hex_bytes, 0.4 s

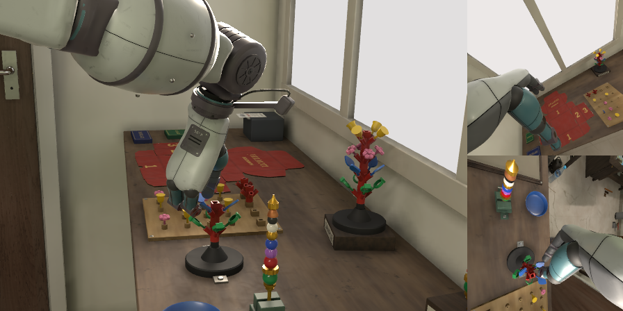R -47 333 908, 2 75 66, -55 56 -62, 5, tips 22 40 153, 24 76 155, 9 54 92. L -212 -73 1424, 0 100 0, -97 0 -24, 119, tips 22 14 152, 30 -130 154, 6 -130 154. Camera 463, 1 27 96, 100 -2 0

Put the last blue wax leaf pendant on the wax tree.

6B26D957D66378A779F46800800800800800800800800800800800800800800800000800800800800800800800800800
